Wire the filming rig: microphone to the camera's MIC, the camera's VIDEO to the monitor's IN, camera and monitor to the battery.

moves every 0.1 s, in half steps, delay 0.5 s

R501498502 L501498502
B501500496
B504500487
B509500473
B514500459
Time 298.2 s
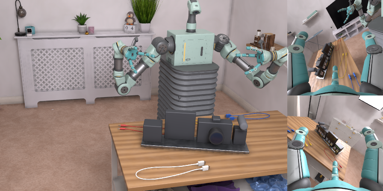C521 R502630732558507419419506442142t500418647i571541647m429541647e472694791 L647625724402507484484501599142t500582647i571459647m429459647e695673779

B518499446
R500498500 B521499435
B524499427
L498496505 B525499421
B526498419
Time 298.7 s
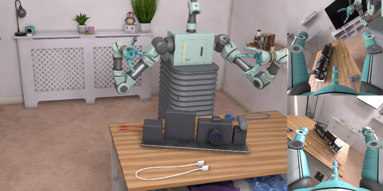C521 R497630735553507415415506448142t500418647i571541647m429541647e470694795 L641625717401507490490501599142t500582647i571459647m429459647e693673769

B526498418
B526499421
B524499426
B521499434
B518499443
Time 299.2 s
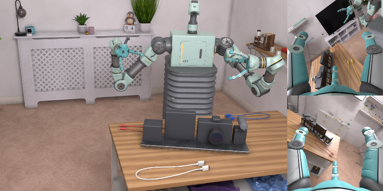C521 R478630747530507405405506471142t500418647i571541647m429541647e468694813 L614625694401507515515501599142t500582647i571459647m429459647e677673732

B514500455
B510500469
B506500483
hold
hold
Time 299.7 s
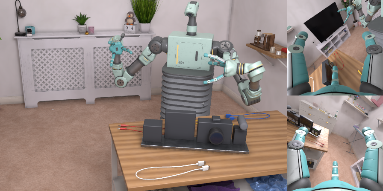C521 R463630763506507400400506495142t500418647i571541647m429541647e470694830 L582625679408507539539501592142t500582647i571459647m429459647e653673700

hold
hold
hold
hold
hold
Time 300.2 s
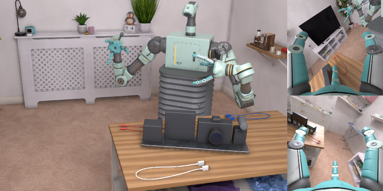C521 R461630768500507400400506501142t500418647i571541647m429541647e471694834 L574625677411507544544501590142t500582647i571459647m429459647e645673693

hold
hold
hold
hold
hold
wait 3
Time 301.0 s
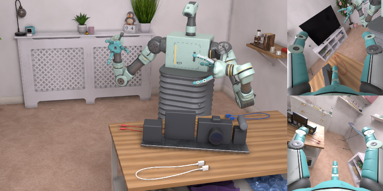C521 R461630768500507400400506501142t500418647i571541647m429541647e471694834 L574625677411507544544501590142t500582647i571459647m429459647e645673693

hold
R504496500500498500500
R510496497499494503500
R517494494499490503500
R522492491497486504500e496498497
R530490488497482504500e496496500
R536488487496476506500e494494501
R544486485495470507500e492494497
R550484484493466508500e488492495
R557482485492462506500e488492493
R563478487491460504500e486490494
R566474490488456504500e486490494
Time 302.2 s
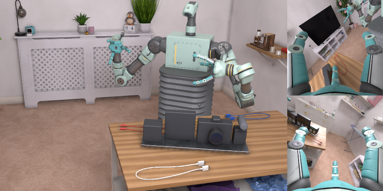C521 R464629766507506400400504493142t500418647i571541647m429541647e470694833 L574625677411507544544501590142t500582647i571459647m429459647e645673693

R568472493485452501500e485490492
R571468499484448499500e485488492
R571464503482446495500e482488491
R571458507482446491500e482484491
R566454512482444487500e480486492
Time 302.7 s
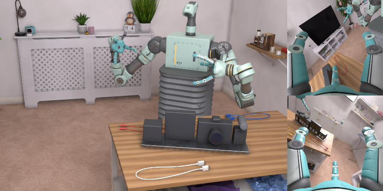C521 R475626763530503405405499470142t500418647i571541647m429541647e467692832 L574625677411507544544501590142t500582647i571459647m429459647e645673693

R562450516481444480500e481484489
R552446519481444476500e481484489
R541440520480446470500e481484489
R528434520482448464500e479482490
R515432517485450456500e481482489
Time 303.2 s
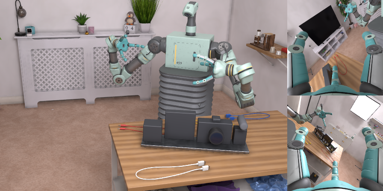C521 R489620763561492421421496439142t500418647i571541647m429541647e464689831 L574625677410507544544501590142t500582647i571459647m429459647e645673693

R500430509491452451500e479482490
R484430499495456445500e481482489
R471432486502460441500e479480490
R455436468508466436500e481482489
R445446451516472434500e481480489
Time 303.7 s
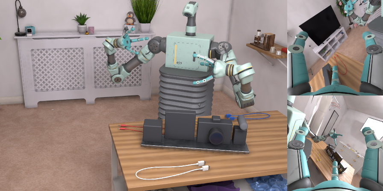C521 R499608767582471450448498415142t500418647i571541647m429541647e460686829 L574625677411507544544501590142t500582647i571459647m429459647e646673693

R433458433524476432500e482482491
R426474414531480431500e482480491
R424494395540484431500e483480493
R425516379548488434500e485480492
R427540366557490439500e486480494
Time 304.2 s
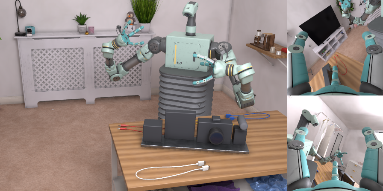C521 R494594766575439473476512404142t500418647i571541647m429541647e456682827 L574625677410507544544501590142t500582647i571459647m429459647e645673693

R434564358563492442500e484478495
R443588354570494448500e483476493
R457608354574494452500e481474494
R468626359580494458500e480472492
R482636368582490464500e479468488
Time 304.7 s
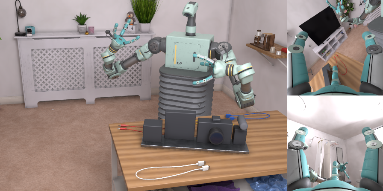C521 R478591747546419464500540408142t500418647i571541647m429541647e453678826 L574625677410507544544501590142t500582647i571459647m429459647e645673693

R493644383584488472500e478466486
R505644402586484475500e475460486
R514640420586482480500e472454485
R520630441586480484500e471448483
R523618462583480488500
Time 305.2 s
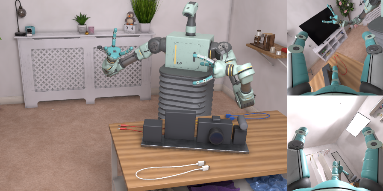C521 R467610717522433429523574437142t500418647i571541647m429541647e450673825 L574625677410507544544501590142t500582647i571459647m429459647e645673693

R527604482580478490500e472440485
R527588500576476491500e473438486
R521572516571478494500
R519558529565480497500
R516548541561480497500
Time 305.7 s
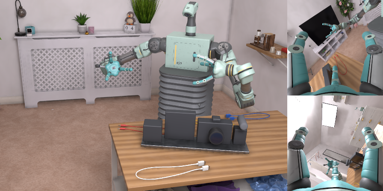C521 R468639698524477406540591488142t500418647i571541647m429541647e445664822 L574625677410507544544501590142t500582647i571459647m429459647e645673693

R513540549556482497500
R511532555552482497500
R509524558549484496500
R508518561546484498500
R508514561541486497500
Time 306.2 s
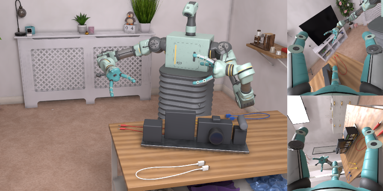C521 R473657699537522410543582538142t500418647i571541647m429541647e440652821 L574625677411507544544501590142t500582647i571459647m429459647e646673693

R505508560537486497500
R506504557532488497500
R502502555530488498500e496468504
R503498552526490498500e497474504
R502498546522490500500e497478504
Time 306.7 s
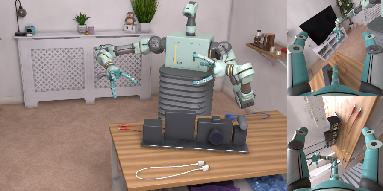C521 R475664710548549427539563567142t500418647i571541647m429541647e438643822 L574625677411507544544501590142t500582647i571459647m429459647e646673693

R503496541520492499500
R502496535515494499500
R501494529513496498500
R502496521508496498500
R503496514506498499500
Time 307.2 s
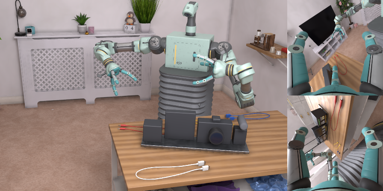C521 R476666721554562443534546582142t500418647i571541647m429541647e437637825 L574625677411507544544501590142t500582647i571459647m429459647e645674693

hold
hold
hold
hold
hold
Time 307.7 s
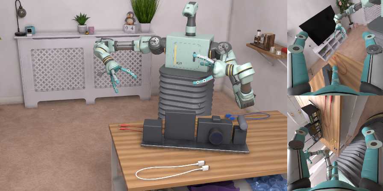C521 R476665727556566451531538587142t500418647i571541647m429541647e437634826 L574625677411507544544501590142t500582647i571459647m429459647e645674693

hold
R504496503
R504494504
hold
R504496503
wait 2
Rt500507500i494496500m506496500 L486512503502504490500t500492500i493504500m507504500
Rt500512500i490494500m510494500 L469530504503508479500t500488500i489506500m511506500
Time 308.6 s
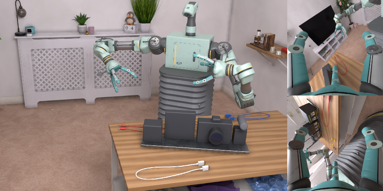C521 R476665728556567452531537588142t500418647i571541647m429541647e437634826 L574625677411507544544501590142t500582647i571459647m429459647e645674693

Rt500511500i490495500m510495500 L445554507504512462500t500489500i490506500m510506500
Rt500509499i491495499m509495499 L426572508502512450500t500492500i491505500m509505500
Rt500506500i491495500m509495500 L405594511499514434500t500494500i490506500m510506500
Rt500505500i491494500m509494500 L393610513492514421500t500495500i490506500m510506500
Rt500505500i490494500m510494500 L386624514485510411500t500494500i491505500m509505500e423420458
Rt500507500i490494500m510494500 L388628513477504409500t500493500i490506500m510506500e407418461
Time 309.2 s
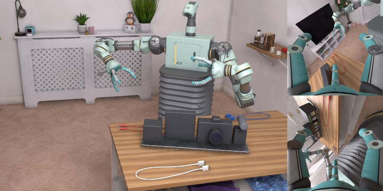C521 R476665728556567452531537588125t500429647i561535647m439535647e437634826 L570629677413514547547496588125t500571647i561465647m439465647e645671692

Rt500508500i490494500m510494500 L394630512468498409500t500492500i490506500m510506500e393420468
Rt500508500i490494500m510494500 L404626509458494411500t500492499i490506498m510506498e386420476
Rt500508500i490494500m510494500 L413622505448490414500t500492499i490506493m510506493e380426488
Rt500508500i490494500m510494500 L422614501443488421500t500491500i490506489m510506489e375422495
Rt500508500i495498500m505498500 L432602498443486430500t500491500i489506488m511506488e381422503
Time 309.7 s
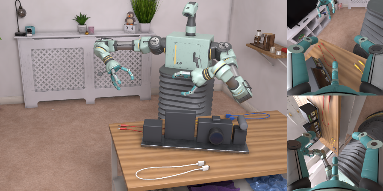C521 R476665728556567452531537588097t500439647i547527647m453527647e437634826 L550652679435556552547475585097t500561647i547473647m453473647e634659684

Rt500511500i496498500m504498500 L445588496446488440500t500488494i490506492m510506492e392430511
Rt500512500 L459568494453488454500t500488490i490505496m510505496e407442515
Rt500504499i492495498m508495498 L471552495463492465500t500488488i494503499m506503499e419456518
Rt500515496i478487492m522487492 L485530496476494478500t500489492i495503500m505503500
Rt500505499i495497499m505497499 Lt500491496i496503500m504503500
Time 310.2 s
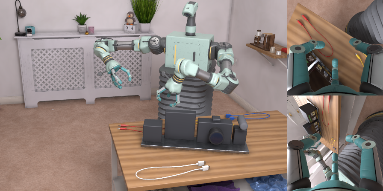C521 R476665728556567452531537588067t500452647i533519647m467519647e437634826 L533677679477594525528482594061t500547646i530483636m470483636e612644682

Rt500500501i507504502m493504502 Lt500494499
L501498502498500501500t500495500
Lt500496500
Lt500496499i498501499m502501499
L503508501t500497499i499500500m501500500
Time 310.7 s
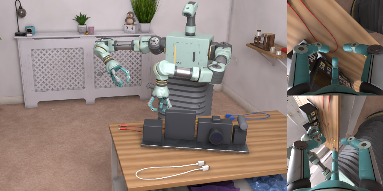C521 R476665728556567452531537588033t500469645i518511643m482511643e437634826 L528688678500600501520499598033t500528633i519489633m481489633e598635684

L504528500t500497498i495502498m505503498
L505558497t500493496i490505494m510505494
L506586495500502500500t500499501i501499501m499499501
L506600495
L506596495e501554511
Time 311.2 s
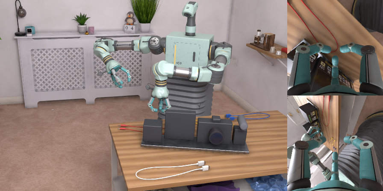C521 R476665728556567452531537588054t500464646i530517647m470517647e437634826 L528688678500600500520500598024t500521632i517490632m483490632e598635684

L505582497i503499501e498542510
L504560498e498534510
L504544500e497528508
L503528501
L503518501
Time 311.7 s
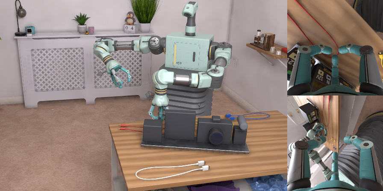C521 R476665728556567452531537588054t500464646i530517647m470517647e437634826 L528703677500600500521500598022t500519633i516490632m484491632e598644685

hold
hold
hold
Lt500495500i496502500m504503500
hold
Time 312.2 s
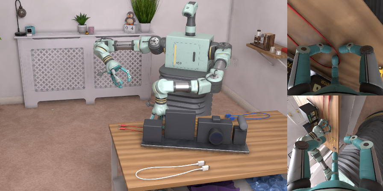C521 R476665728556567452531537588054t500464646i530517647m470517647e437634826 L529713676500600500521500598023t500519633i517490633m483490633e598649687

Lt500495500i496502500m504503500
L503502501t500496500i496502500m504502500
Lt500496500i496502500m504502500
Lt500496500i496502500m504502500
Lt500496501i496502501m504502501
Lt500496501i496502501m504502501
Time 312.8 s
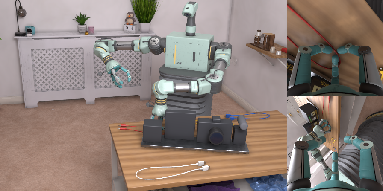C521 R476665728556567452531537588054t500464646i530517647m470517647e437634826 L529713676500600500521500598014t500514632i514492632m487493632e598649687

Lt500496500i496502500m504502500
L503502501t500495500i495503500m505503500
Lt500499499m501501499
Lt500496498i496503497m505503497
L504502503t500492494i490506492m510506492
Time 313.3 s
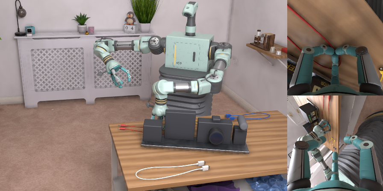C521 R476665728556567452531537588054t500464646i530517647m470517647e437634826 L528713676500600500521500598004t500509633i509495633m491495633e598649687

Lt500488492i486508488m515508488
Lt500488491i485509487m516509487
hold
hold
L503496501t500487490i483510485m517510485
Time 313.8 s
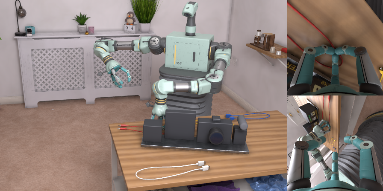C521 R476665728556567452531537588054t500464646i530517647m470517647e437634826 L528712676500600500521500598002t500508634i508495634m492495634e598649687

L503494501t500484486i479512479m521513479
L503486501t500483486i478513478m522513478
L503476501501500502500
L501456502500500504500
L498438501502498508500
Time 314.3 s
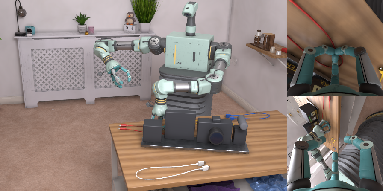C521 R476665728556567452531537588054t500464646i530517647m470517647e437634826 L528713676500600500521500598001t500507633i507495633m492495633e598649686

L488414499502494513500
L478394495503492519500
L463374494505488524500e501454493
L449362492507486532500
L439356490509484536500
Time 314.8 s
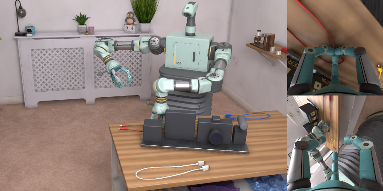C521 R476665728556567452531537588054t500464646i530517647m470517647e437634826 L528708676498600500521500598000t500507633i507495633m493495633e599646685

L430354490509484540500
L425354488510484542500
L422354487510482542500e467464510
L422356487510482542500
L423356489510482542500
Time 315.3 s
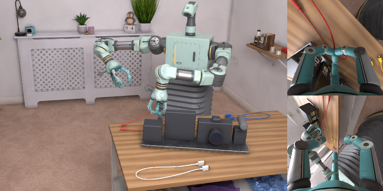C521 R476665728556567452531537588054t500464646i530517647m470517647e437634826 L520685675482598503514500599000t500506633i507495633m493495633e600637684

L425358488510482542500
L425358488510482542500
L432370489509484540500
L438384493507486537500e459470520
L450406494505488529500e461478521
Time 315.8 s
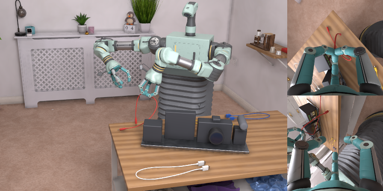C521 R476665728556567452531537588054t500464646i530517647m470517647e437634826 L504657672455589505503495600000t500506633i507495633m493495633e594629685

L462428494504490522500
L479454497503494514500
hold
hold
L503494501
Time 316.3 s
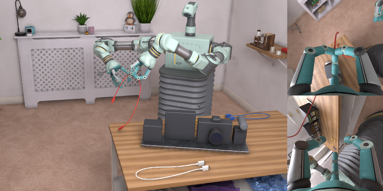C521 R476665728556567452531537588054t500464646i530517647m470517647e437634826 L490632670434575505494489599000t500506633i507495633m493495633e587622688

hold
hold
hold
hold
hold
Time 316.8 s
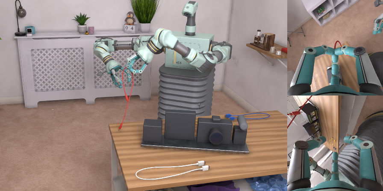C521 R476665728556567452531537588054t500464646i530517647m470517647e437633826 L486626669429571504492487599000t500506633i507495633m493495633e585620690

L506496504
L506494504
hold
hold
hold
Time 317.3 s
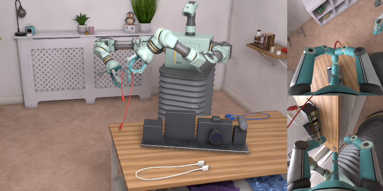C521 R476665728556567452531537588054t500464646i530517647m470517647e437633826 L486626669429571504492487599000t500506633i507495633m493495633e585620690

hold
R504496500 L506494504
R509496496 L512490505503498501500
R517496489 L521482512504494500500
R527498482501498502500 L533474517509490500500
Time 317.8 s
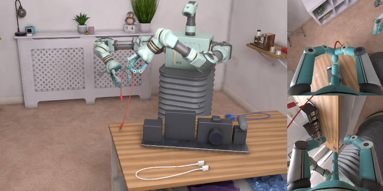C521 R476665728556567452531537588054t500464646i530517647m470517647e437633826 L487626670429571504492487599000t500506633i507495633m493495633e585620690

R540498473502498504500 L546464526513486500500
R552498465 L560452531516482501500
R565498456503500505500 L575440539521478501500
R574500448504500504500 L587428546524474499500
R586500440505500506500 L601416555529470499500
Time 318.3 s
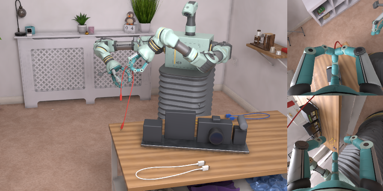C521 R478665726557567452531537588054t500464646i530517647m470517647e437635824 L489624671429571503490485598000t500506633i507495633m493495633e587620689

R594500433505500506500 L609410558530466498500
R594498433504500507500 L609410558532466497500e555462489
R592498437504500507500 L604414556530468498500
R580498445 L592424550528472497500
R570498452502500504500 L579434543524476499500
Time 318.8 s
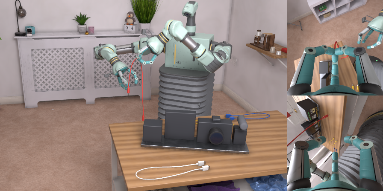C521 R489666718555570454529535589055t500464646i530517647m470517647e437644809 L502613678429570502475472593000t500506633i507495633m493495633e597617684

R557498461502500504500 L565446537520480499500
R545498469 L552458528515484499500
R531498478 L537470520509490500500
R521498488 L525480514506494499500
hold
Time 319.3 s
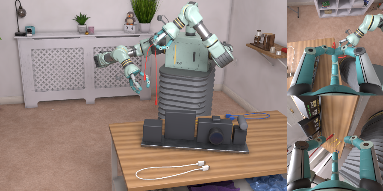C521 R506666705552573456528534590055t500464646i530518647m470517647e441649786 L521598688429571501457456578000t500506633i507495633m493495633e608610683

R506498499
hold
hold
hold
hold
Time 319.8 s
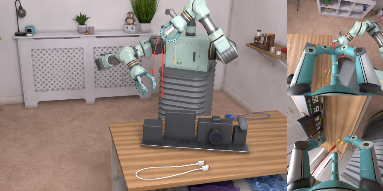C521 R512666701551574457527534590055t500464646i530518647m470517647e443650778 L528592691429571500451450571000t500506633i507495633m493495633e612606683

hold
hold
hold
hold
hold
